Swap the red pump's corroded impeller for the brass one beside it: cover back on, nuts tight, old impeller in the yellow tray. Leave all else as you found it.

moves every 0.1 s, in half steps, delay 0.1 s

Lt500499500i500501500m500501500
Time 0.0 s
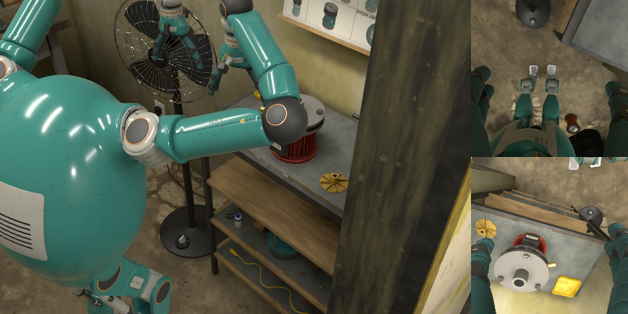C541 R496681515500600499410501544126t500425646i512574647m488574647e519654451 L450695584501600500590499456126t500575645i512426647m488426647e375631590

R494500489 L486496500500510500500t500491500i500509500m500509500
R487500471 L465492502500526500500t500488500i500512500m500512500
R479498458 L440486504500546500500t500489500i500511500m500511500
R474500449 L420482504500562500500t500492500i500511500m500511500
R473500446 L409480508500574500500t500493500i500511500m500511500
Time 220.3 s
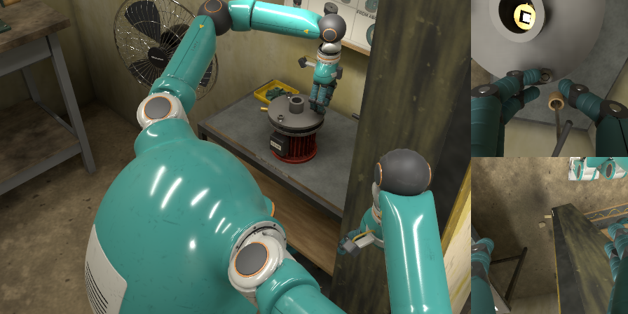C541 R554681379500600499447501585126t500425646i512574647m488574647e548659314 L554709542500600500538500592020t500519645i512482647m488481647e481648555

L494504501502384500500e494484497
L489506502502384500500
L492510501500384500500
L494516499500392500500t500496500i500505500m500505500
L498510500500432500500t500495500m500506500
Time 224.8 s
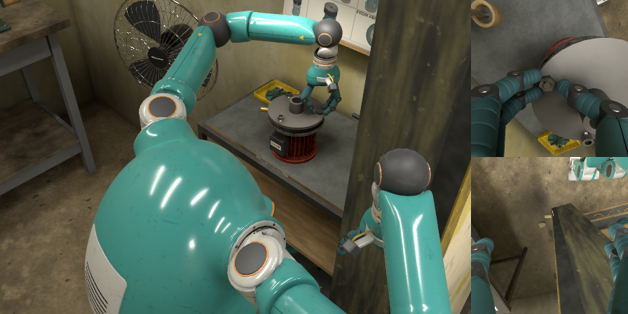C541 R554681379500600499447501584126t500425646i512574647m488574647e548658314 L552710541500600500401500484017t500517644i512483646m488483646e480659559

L492456499500456500500t500503501
L483472495500416500500m500499500
L479484494500398500500
L478494496500392500500
L478500496502392500500e475480502
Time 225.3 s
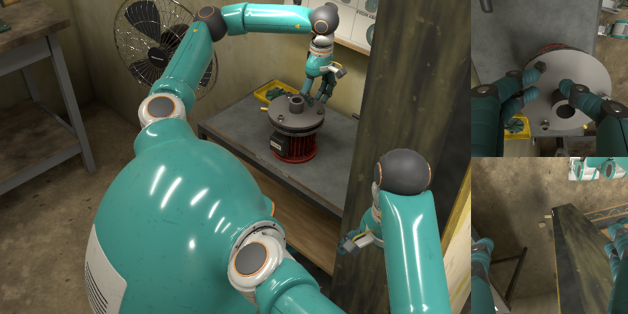C541 R554681379500600499447501584126t500425646i512574647m488574647e548658314 L548703540500600500436500423021t500520645i512481647m488481647e477655559

L479500494502392500500
L479498494500392500500
L478498496500392500500
L478498496500392500500
L479500494502392500500e479488502
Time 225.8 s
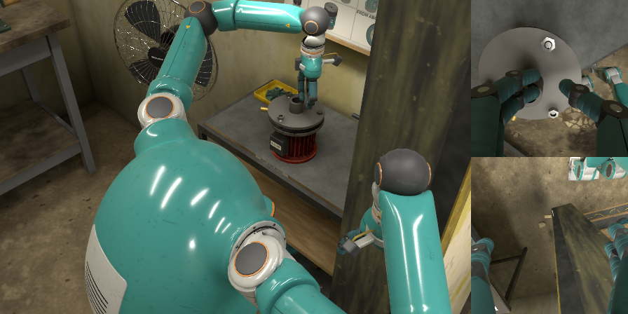C541 R554681379500600499447501585126t500425646i512574647m488574647e548658314 L542702539500600500532500405021t500520645i512481647m488481647e471651560

L478500496502392500500e480486497
Re502502500 L478498496500392500500e478484496
L478500496500392500500
L478500496500392500500
L479496494502392500500
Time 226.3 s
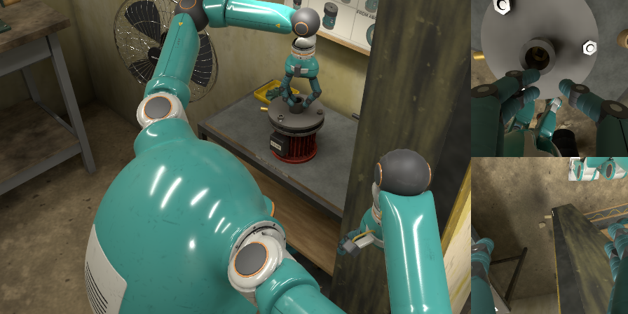C541 R554681379500600499447501585126t500425646i512574647m488574647e548658314 L536702538500600500597500478021t500520645i512481647m488481647e465648560

L479498494502392500500e480484497
L478498496500392500500
L478498496500392500500
L479500494500394500500
L479498494502392500500
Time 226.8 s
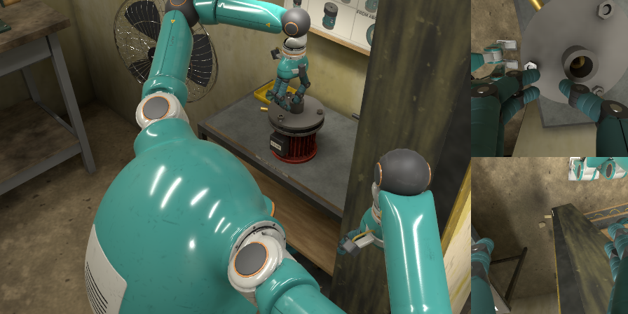C541 R554681379500600499447501584126t500425646i512574647m488574647e548658314 L530702536500600500571500571021t500520645i512481647m488481647e459645559

L478498496502392500500e480488497
L480500497500396500500e481486495
L482498497500410500500
L484500497500426500500
L492498499500458500500
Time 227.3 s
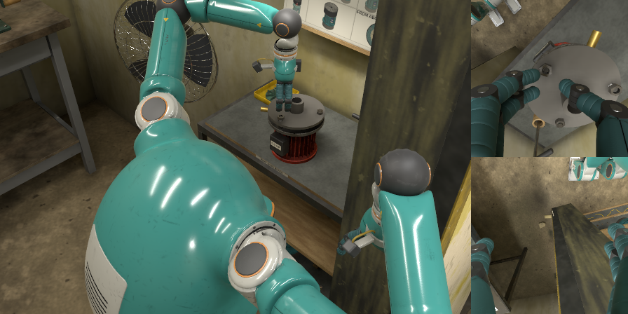C541 R554681379500600499447501585126t500425646i512574647m488574647e548659314 L525701535500600500490500600021t500520645i512481647m488481647e454643559

L498500500500486500500
hold
hold
L500518498
L500534498500500502500
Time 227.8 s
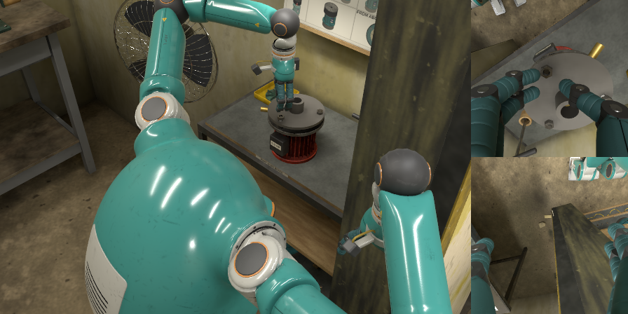C541 R554681379500600499447501584126t500425646i512574647m488574647e548659314 L524703535500600500484500599021t500520645i512481647m488481647e454643559

L500536498
L500530500
L500524500
L500518500t500496500i500504500m500504500
L500512500t500495500i500505500m500505500
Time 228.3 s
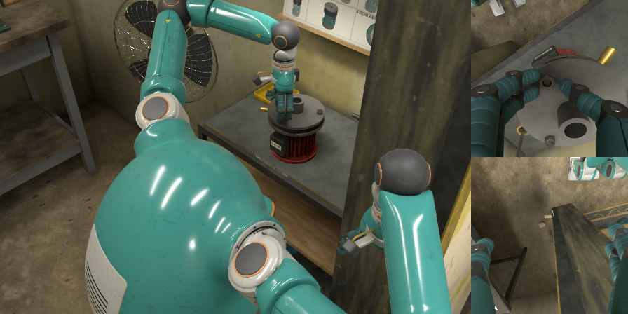C541 R554681379500600499447501584126t500425646i512574647m488574647e548659314 L524711535499600500484500599020t500519645i512482647m488482647e455645560

Lt500495500i500505500m500505500
Lt500495500i500505500m500505500
Lt500495500i500501500m500505500
Lt500499500m500502500
Lt500497499i500504499m500502499
Lt500494497i500507497m500504498
L502500500500508500500
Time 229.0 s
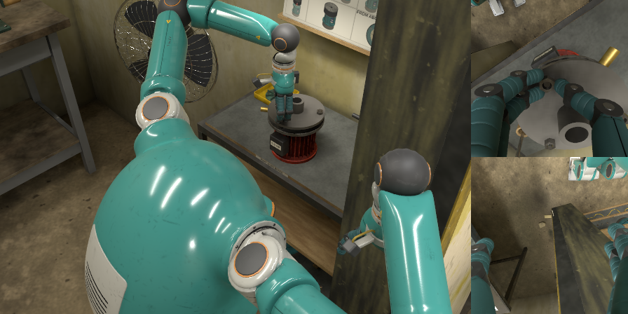C541 R554681379500600499447501584126t500425646i512574647m488574647e548659314 L524711535499600500484500599009t500513646i512486647m488487647e455646560

L502500500498546500500t500494497i500506498m500505498
L504498501498588500500t500494498e502500500
L504500499498608500500
L504500499498612500500t500494498i500506498m500505498
L505500497498612500500
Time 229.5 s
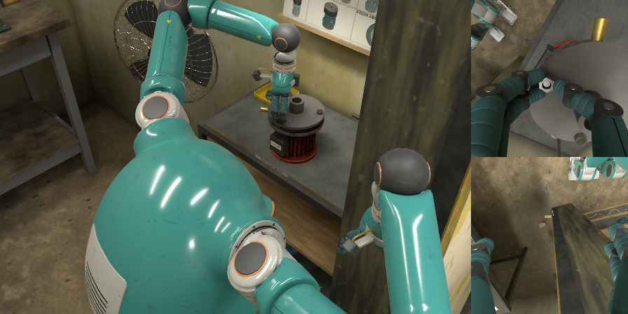C541 R553681379500600499447501584126t500425646i512574647m488574647e548658314 L525711535499600500547501588008t500512645i512487647m488488646e456647561

L503498496500612500500t500493497i500507497m500505498e504502501
L503500496500614498500t500492497i500508497m500506498
L503500496498614500500
L501498496498612500500
L501498496498612500500e500504502
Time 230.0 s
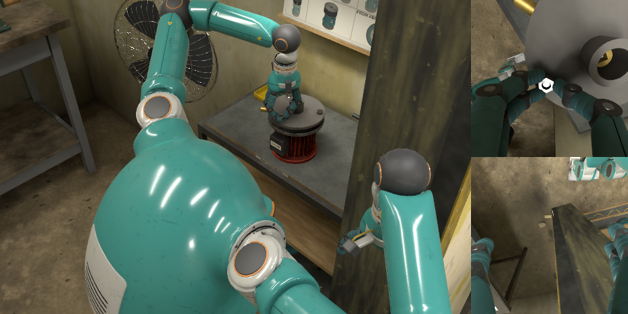C541 R553681379500600499447501585126t500425646i512574647m488574647e548658314 L525711534499600500600501502007t500512645i512487647m488488646e457649561

L501498496498614500500
L501500496498612500500t500495498i500506498m500505498
L498500498498612500500i500507498m500506498
L498498498498614500500t500494497i500508497m500507497e496502501
L498498498500614500500t500493497
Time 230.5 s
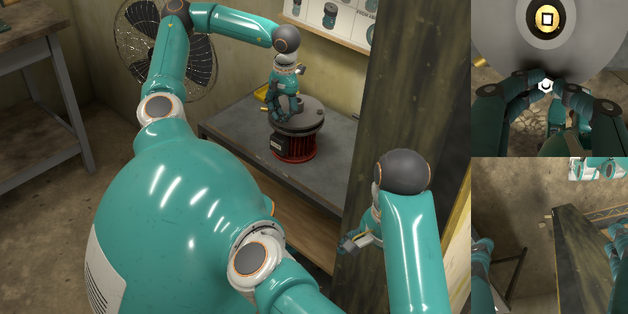C541 R553681379500600499447501584126t500425646i512574647m488574647e548658314 L525711533500600500551500414007t500512645i512487647m488488647e457651562

L498498498500612500500
L500498500498612500500
L500498500498612500500e496502501
L500498500498612500500
L500498500498614500500
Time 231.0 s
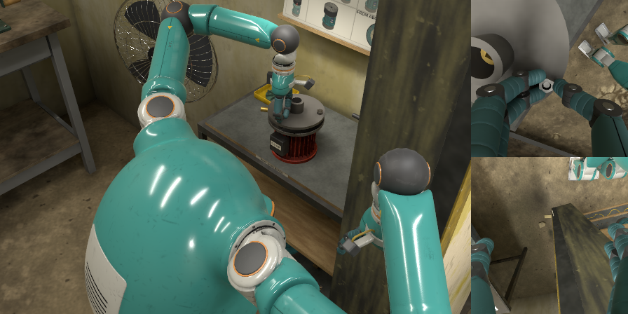C541 R553681379500600499447501585126t500425646i512574647m488574647e548658314 L524711533500600500450500413007t500512645i512488646m488488646e456653563

L500498502498614500500
L500498500498612500500t500494497i500505498m500505498e498506502
L502498500498612500500t500498499i500502499m500502499
L502498500498604500500t500501500i500499500m500499500
L500498500500566500500t500501500i500497500m500497500
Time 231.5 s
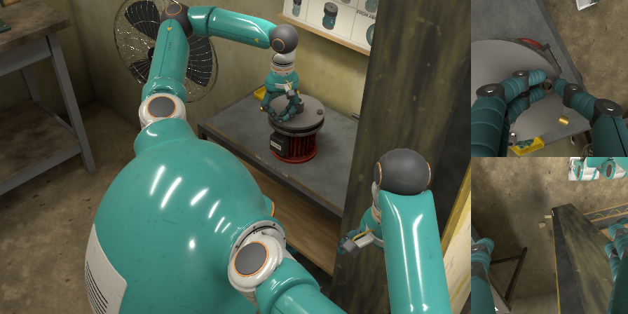C541 R554681379500600499447501584126t500425646i512574647m488574647e548659314 L524711534500600500400500500008t500513646i512488646m488488646e456655563

L500498498500524500500t500502500i500496500m500496500
Lt500503500i500495500m500495500
L500500500t500505499m500495500
hold
L500500502500492500500t500502500m500499500
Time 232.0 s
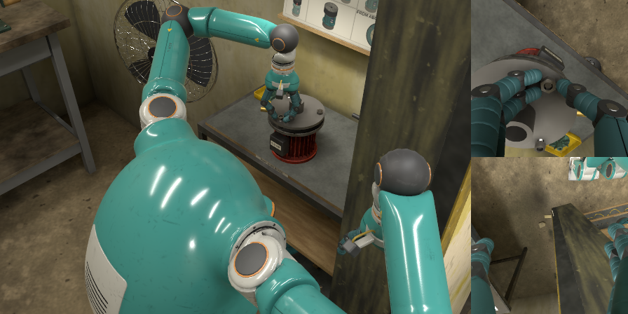C541 R554681379500600499447501585126t500425646i512574647m488574647e548658314 L524711534500600500402500520019t500518645i512482646m488482646e456656563

L500494500500454500500e499486494
L499486496502412500500
L497484493502396500500
L495490491500392500500
L499494494500390500500
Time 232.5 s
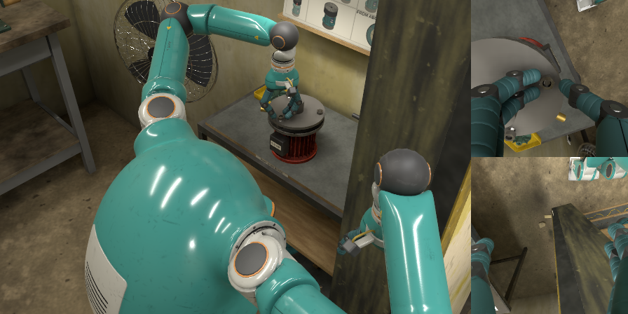C541 R554681379500600499447501584126t500425646i512574647m488574647e548658314 L524709533500600500409500458020t500519645i512482647m488482646e455653563

L500498498502390500500e499486496
L502500498502392500500
L502498498502392500500
L504502501500390500500
L504500501502390500500
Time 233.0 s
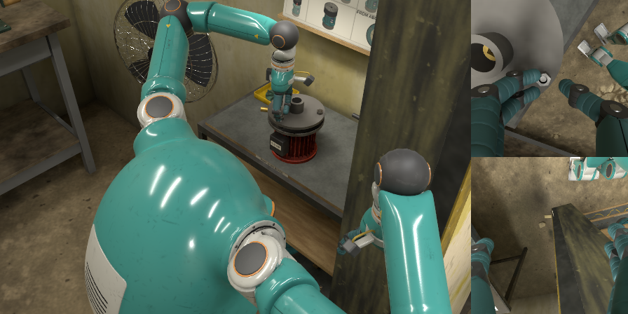C541 R554681379500600499447501584126t500425646i512574647m488574647e548658314 L524708532500600500489500401020t500519645i512482647m488482646e456651562

L504500501502390500500e501488496
L504500501502390500500
L502498502502392500500
L502500502502392500500
L502500502502392500500e496490497
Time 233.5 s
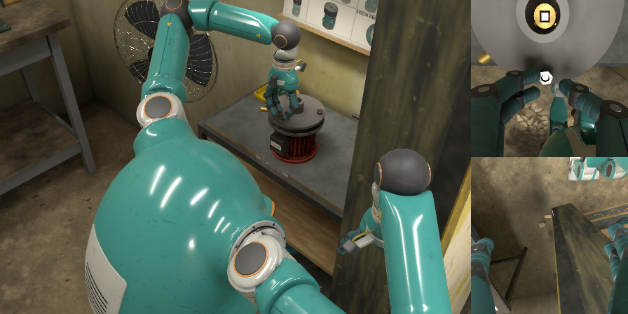C541 R554681379500600499447501584126t500425646i512574647m488574647e548658314 L525708533499600500580500440020t500519645i512482647m488482646e457649561

L500500502502390500500
L500500502502390498500
L499500504500392498500e495490495
L499500504500390500500
L499498504502392500500
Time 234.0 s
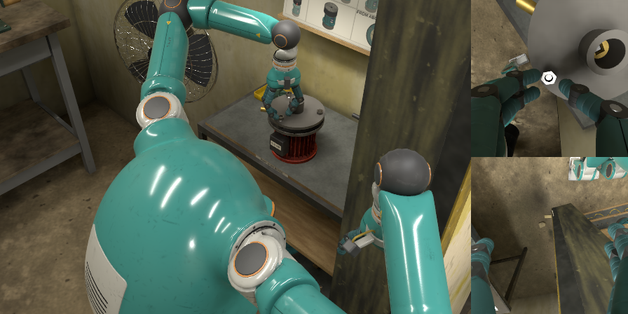C541 R554681379500600499447501585126t500425646i512574647m488574647e548659314 L525708533500600500593500537020t500519645i512482647m488482646e456646560

L497498504502390500500
L498502502502390500500e496492497
L499506504502390500500
L501508504502392500500
L501514504500392500500e498494498
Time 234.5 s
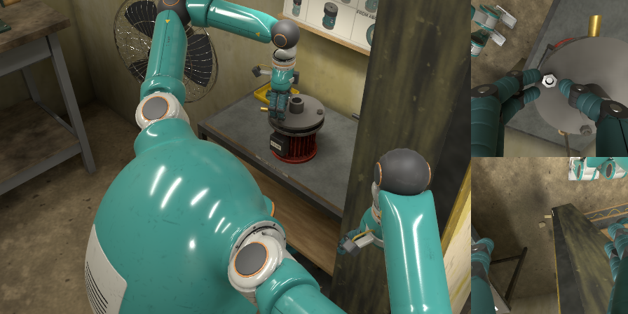C541 R554681379500600499447501584126t500425646i512574647m488574647e548659314 L524709534500600500516500599020t500519645i512482647m488482646e455645560

L500516502500398500500t500496500i500504500m500504500
L498510500502436500500t500495500i500505500
L498504500502476500500t500495500i500505500m500504500
L500500500t500495500i500505500m500505500
Lt500495500i500499500
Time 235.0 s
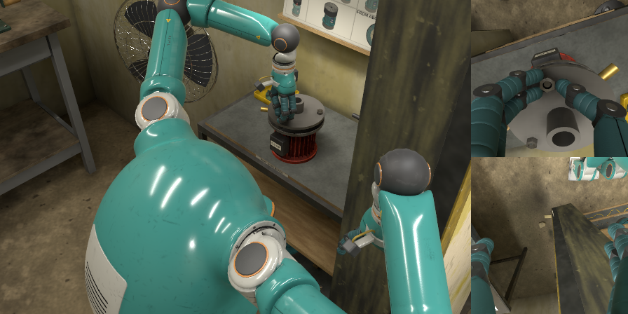C541 R554681379500600499447501584126t500425646i512574647m488574647e548659314 L524711535499600500458500591012t500515646i512486647m488486646e455644559

Lt500500499i500499500m500505500
Lt500497499i500504499m500501500
Lt500494498i500508498m500503499
L500500500500508500500t500493498m500503498
L502500500498546500500t500493497m500504498
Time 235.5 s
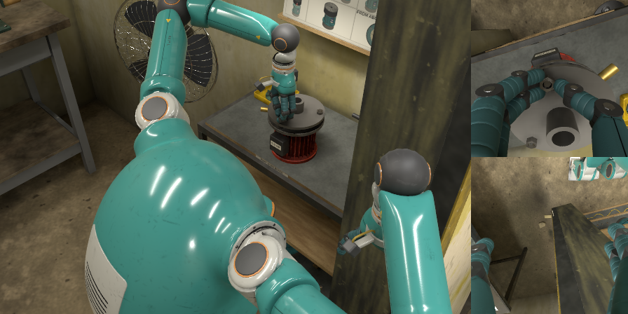C541 R554681379500600499447501584126t500425646i512574647m488574647e548659314 L524711535499600500460500592008t500513646i512487647m488488647e455644559

L502500500498586500500t500493497
L504500501498606500500e502504502
L504500499498610500500i500506498
L504500499498610500500
L504500499500610500500t500492497i500507497m500505498
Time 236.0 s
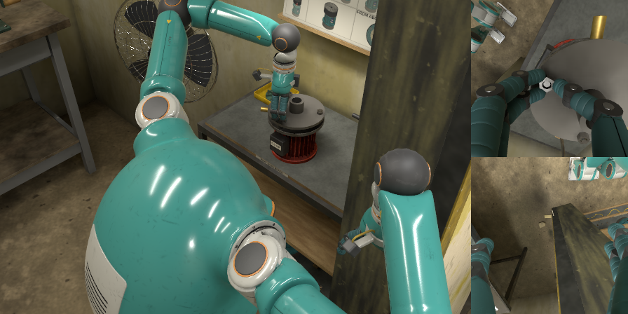C541 R553681379500600499447501584126t500425646i512574647m488574647e548658314 L525711535499600499550501587007t500512645i512487647m488488646e456646560

L503500496500612500500i500508497m500506498e504502501
L503498496498610500500t500492497
L503498496498610500500
L503500496498612500500
L501500496498612500500e500504502
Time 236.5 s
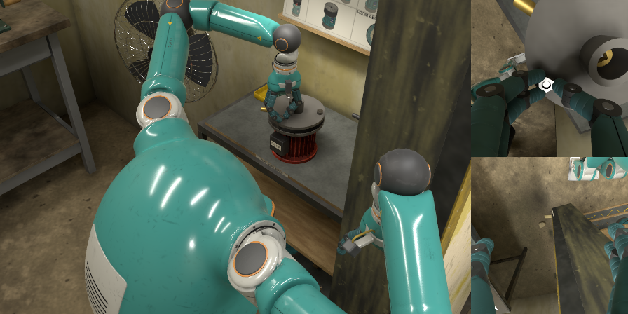C541 R553681379500600499447501584126t500425646i512574647m488574647e548658314 L525711534499600500600501501007t500512645i512487647m488488647e457649561

L501500496498610500500
L501500496498610500500
L499500496498610500500t500493497
L498500498498610500500m500507497e498504502
L498498498498610500500
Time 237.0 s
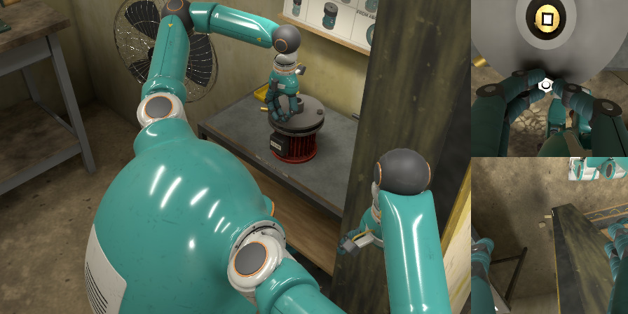C541 R553681379500600499447501584126t500425646i512574647m488574647e548658314 L525711533499600500551500414007t500511645i512487647m488488647e457650562

L498498498498610500500
L498500500498612500500
L498500500498610498500e494502501
L500498500498610500500
L500498500498610500500
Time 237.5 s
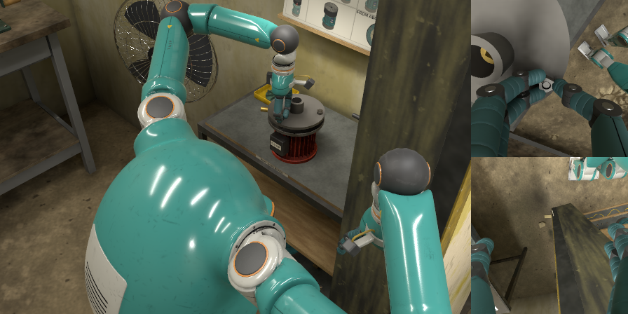C541 R553681379500600499447501584126t500425646i512574647m488574647e548658314 L524711533500600500452500412007t500512645i512488647m488488646e456652562

L500500500498610500500
L500498500498610500500e498504502
L500498500498610500500t500494498i500505498m500505498
L502498502498610500500t500498499i500502499m500502499
L502500500500602500500t500501500i500499500m500499500
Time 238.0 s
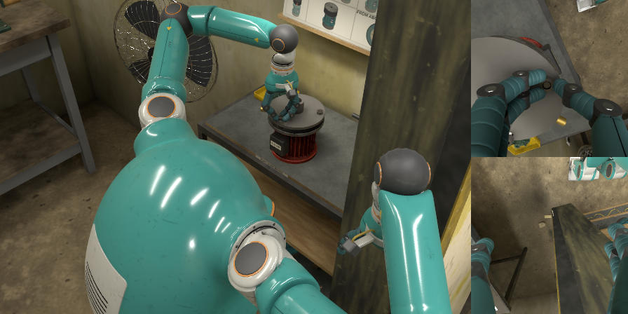C541 R554681379500600499447501584126t500425646i512574647m488574647e548658314 L524711534500600500400500496007t500513646i512488647m488488646e456655563

L500500500500564500500t500502500i500498500m500497500e500502500
L500500500500524500500t500502499i500496500m500496500
Lt500503499i500495500m500495500
Lt500505500m500495500
Lt500504500
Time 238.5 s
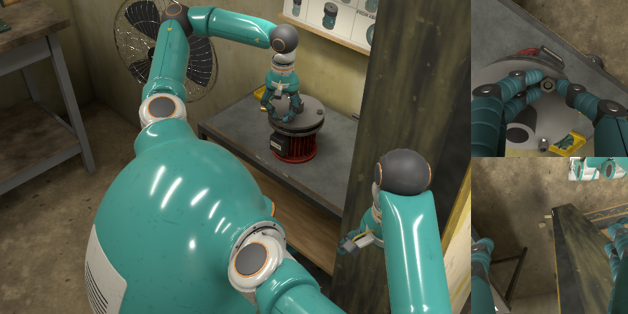C541 R554681379500600499447501585126t500425646i512574647m488574647e548659314 L524711534500600500403500525017t500517645i512483647m488483646e456655563

L500498500500492500500t500502500m500499500
L500492498500454500500
L499486496500414500500
L497486493502396500500e497484495
L495490493502392500500e495482495
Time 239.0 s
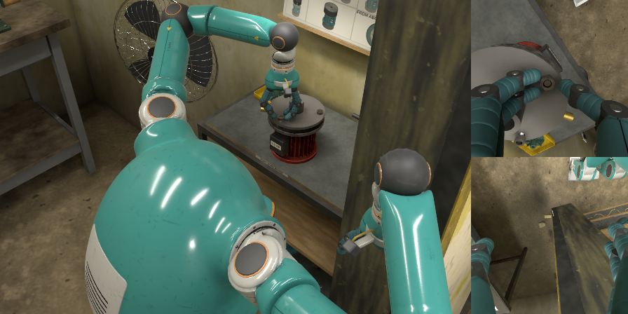C541 R554681379500600499447501585126t500425646i512574647m488574647e548658314 L524709533500600500404500472020t500519645i512482647m488482646e456653563

L499494494500390500500e499488496
L501498496500390500500
L502500498502392500500
L504500499502392500500
L504500501502392500500e503490496
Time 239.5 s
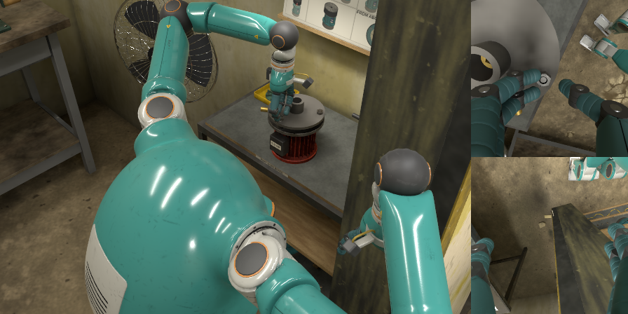C541 R554681379500600499447501585126t500425646i512574647m488574647e548659314 L524708532499600500474500403020t500519645i512482647m488482646e456651562

L504500501502390500500
L502500500502390498500
L502502500500390500500e496490497
L502500502500392500500
L502498502502392500500
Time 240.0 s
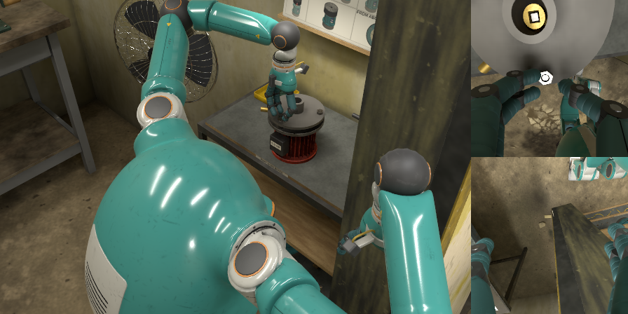C541 R554681379500600499447501584126t500425646i512574647m488574647e548658314 L525708533500600500569500428020t500519645i512482647m488482646e456648561

L502500502502390500500
L502500502502390500500e499488496
L501500504502392500500
L499500504502390500500
L500502502502390500500
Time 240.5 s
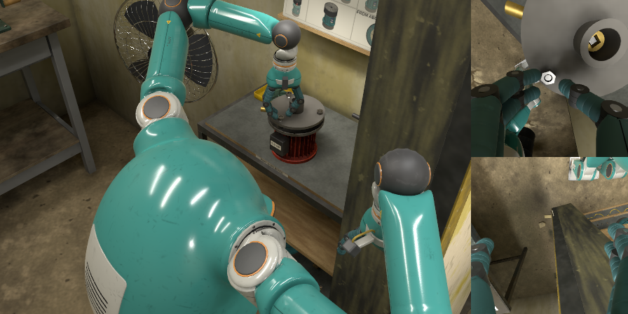C541 R554681379500600499447501584126t500425646i512574647m488574647e548658314 L525708533499600500597501522020t500519645i512482647m488482646e456647560

L500500502502392500500e494490497
L498498502500392498500
L497500504502390498500
L499504506502392500500
L501508506500390500500e501492496
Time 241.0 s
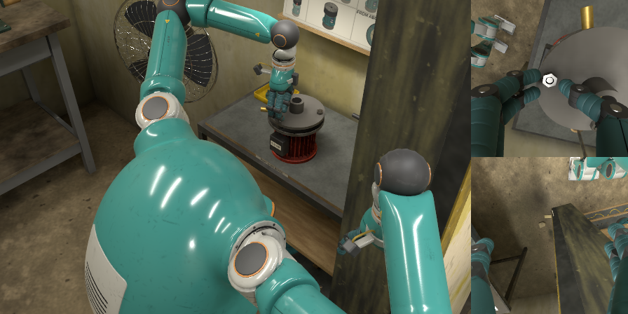C541 R553681379500600499447501585126t500425646i512574647m488574647e548658314 L524709534500600500532500595020t500519645i512482647m488482646e455645560

L501512504500390500500e501492496
L500514500502400500500t500496500i500505500m500503500e500494498
L498510500502438500500m500504500
L498502500500478500500t500496500i500505500m500504500
Lt500496500i500500499m500504500
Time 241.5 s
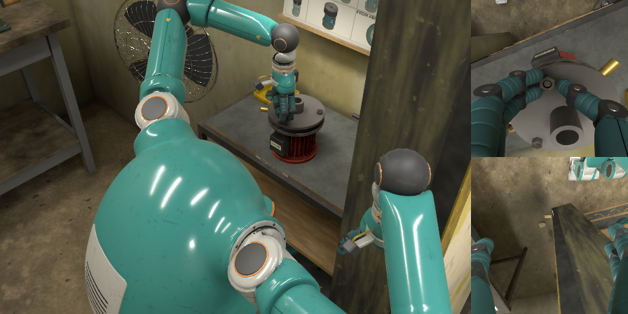C541 R554681379500600499447501584126t500425646i512574647m488574647e548658314 L524711534500600500464500593013t500516645i512485647m488485646e455644559

Lt500496500m500504500
L502500500500500500500t500496500i500499500m500501500
Lt500499499i500503499m500501499
L500500500t500496498i500507499m500503499
Lt500494497i500508498m500505498
Lt500495498i500505499m500503499
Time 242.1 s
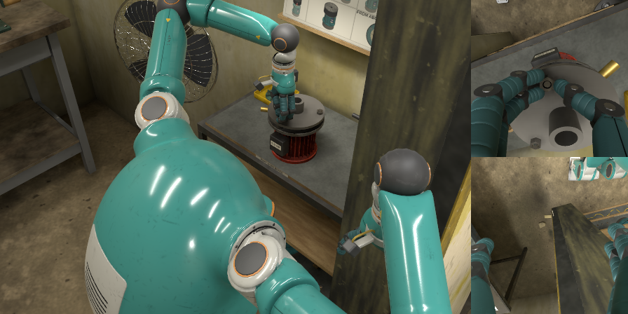C541 R554681379500600499447501584126t500425646i512574647m488574647e548658314 L524711535500600500464500593008t500513645i512487646m488488646e455644559

L500500500500508500500t500495498m500504499
L502500500500546500500m500503499
L504500501498586500500
L504500501498604500500e504504501
L504500499498608500500
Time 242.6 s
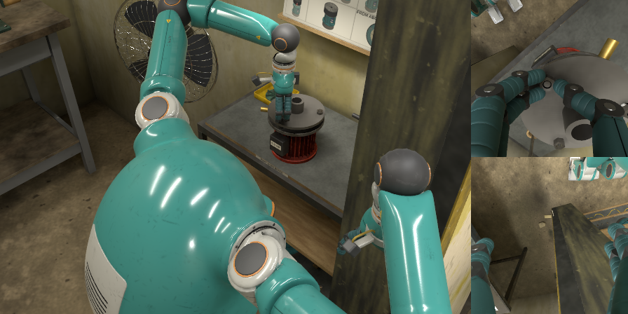C541 R553681379500600499447501584126t500425646i512574647m488574647e548658314 L525711535500600500517500599008t500513645i512487647m488488646e455645560

L504500499500608500500t500494498i500506498m500504499
L504500499500610500500t500493497m500505498
L503500496498610500500i500507497e502504502
L503500496498610500500m500506498
L503500496498608500500
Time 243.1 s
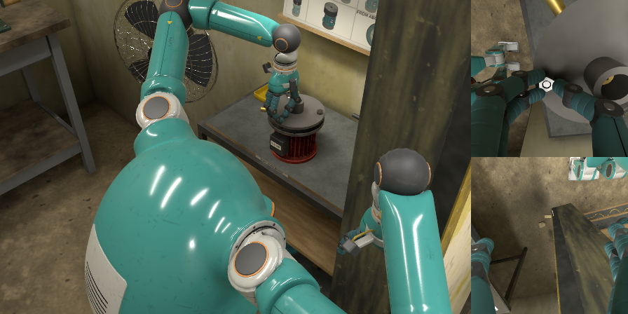C541 R553681379500600499446501584126t500425646i512574647m488574647e548658314 L525711534500600500593500537007t500512644i512487646m488488646e456647561

L503500496498610500500
L501500496498610500500e502502500
L501500496500610500500
L501500496500610500500
L498500498498610500500
